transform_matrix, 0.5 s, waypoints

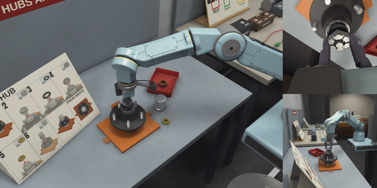R 507 528 1021, 0 1 -100, 90 -45 0, 35. Base. Camera -83 948 1755, 56 -46 -69, -64 -77 0
matrix: 0.446 0.895 0.000 0.507 0.895 -0.446 0.007 0.528 0.007 -0.004 -1.000 1.021; gripper: 0.035
base: 0.000 0.000 0.000

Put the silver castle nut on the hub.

matrix: 1.000 0.030 -0.006 0.521 0.030 -1.000 -0.003 0.537 -0.006 0.003 -1.000 1.018; gripper: 0.000
